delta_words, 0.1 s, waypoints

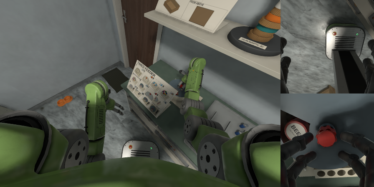R 374 672 488, 0 100 0, 78 0 62, 43, tips 19 -30 146, 18 29 146, -18 27 146, -18 -27 146. L -195 601 235, 0 100 0, 100 0 -6, 126, tips 18 74 147, 18 -74 147, -18 -74 147, -18 74 147. Base. Camera 781, 0 85 53, 100 0 0

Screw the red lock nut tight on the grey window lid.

R right 3 away 4 ccw 15 close 1t500500500i500500500m500501500r500499500 L right 1 near 1 tipaway 0 B500500500
